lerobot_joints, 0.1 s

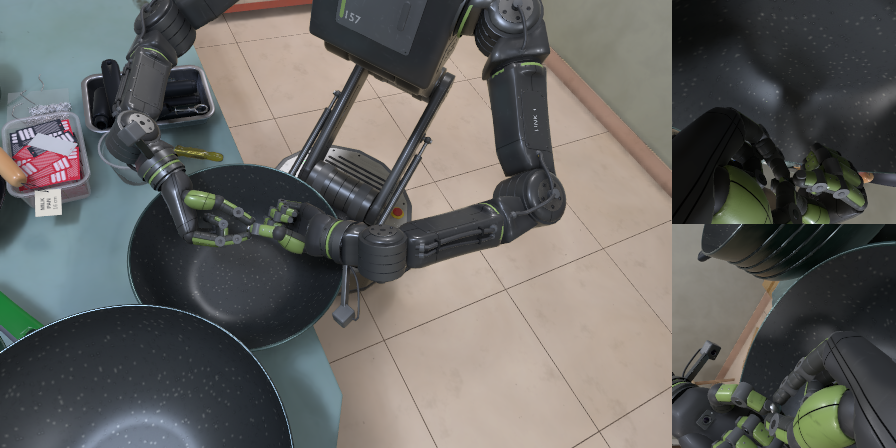R joints 57 27 -56 72 115 -50 43, 554 23 147, -41 91 -10, 84 34 -43, 0, tips 14 36 125, 16 58 125, 6 44 69, -10 41 61, -22 40 55. L joints 61 36 -61 81 121 -62 152, 547 25 148, 35 -93 6, 51 25 82, 0, tips 18 -37 106, 19 -53 107, 7 -44 66, -10 -42 59, -22 -40 53. Torso joints 275. Camera 849 244 750, -53 -15 -83, -48 86 16
{"right_j1.pos": 56.8, "right_j2.pos": 26.6, "right_j3.pos": -56.4, "right_j4.pos": 72.0, "right_j5.pos": 115.5, "right_j6.pos": -50.2, "right_j7.pos": 42.5, "right_grip.pos": 0, "right_thumb_x.pos": 14.5, "right_thumb_y.pos": 35.6, "right_thumb_z.pos": 124.8, "right_index_x.pos": 16.2, "right_index_y.pos": 57.9, "right_index_z.pos": 125.2, "right_middle_x.pos": 6.4, "right_middle_y.pos": 43.8, "right_middle_z.pos": 68.9, "right_ring_x.pos": -10.3, "right_ring_y.pos": 40.6, "right_ring_z.pos": 61.4, "right_little_x.pos": -21.7, "right_little_y.pos": 40.3, "right_little_z.pos": 55.5, "left_j1.pos": 60.6, "left_j2.pos": 36.3, "left_j3.pos": -61.2, "left_j4.pos": 81.1, "left_j5.pos": 121.1, "left_j6.pos": -61.6, "left_j7.pos": 152.4, "left_grip.pos": 0, "left_thumb_x.pos": 17.9, "left_thumb_y.pos": -36.5, "left_thumb_z.pos": 106.1, "left_index_x.pos": 19.3, "left_index_y.pos": -53.0, "left_index_z.pos": 107.5, "left_middle_x.pos": 6.8, "left_middle_y.pos": -43.6, "left_middle_z.pos": 66.2, "left_ring_x.pos": -10.2, "left_ring_y.pos": -42.1, "left_ring_z.pos": 58.6, "left_little_x.pos": -21.7, "left_little_y.pos": -40.2, "left_little_z.pos": 53.4, "t1.pos": 274.7}

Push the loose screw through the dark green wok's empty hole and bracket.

{"right_j1.pos": 56.8, "right_j2.pos": 26.5, "right_j3.pos": -56.4, "right_j4.pos": 72.0, "right_j5.pos": 115.5, "right_j6.pos": -50.1, "right_j7.pos": 42.5, "right_grip.pos": 0, "right_thumb_x.pos": 16.5, "right_thumb_y.pos": 41.6, "right_thumb_z.pos": 122.8, "right_index_x.pos": 16.8, "right_index_y.pos": 53.6, "right_index_z.pos": 123.9, "right_middle_x.pos": 6.3, "right_middle_y.pos": 43.7, "right_middle_z.pos": 68.7, "right_ring_x.pos": -10.4, "right_ring_y.pos": 40.8, "right_ring_z.pos": 61.2, "right_little_x.pos": -20.7, "right_little_y.pos": 40.3, "right_little_z.pos": 54.5, "left_j1.pos": 60.5, "left_j2.pos": 36.3, "left_j3.pos": -61.2, "left_j4.pos": 81.1, "left_j5.pos": 121.1, "left_j6.pos": -61.6, "left_j7.pos": 152.5, "left_grip.pos": 0, "left_thumb_x.pos": 17.9, "left_thumb_y.pos": -36.0, "left_thumb_z.pos": 106.2, "left_index_x.pos": 19.3, "left_index_y.pos": -53.5, "left_index_z.pos": 107.5, "left_middle_x.pos": 6.8, "left_middle_y.pos": -43.6, "left_middle_z.pos": 66.7, "left_ring_x.pos": -10.2, "left_ring_y.pos": -42.3, "left_ring_z.pos": 58.5, "left_little_x.pos": -20.9, "left_little_y.pos": -40.2, "left_little_z.pos": 54.1, "t1.pos": 274.7}
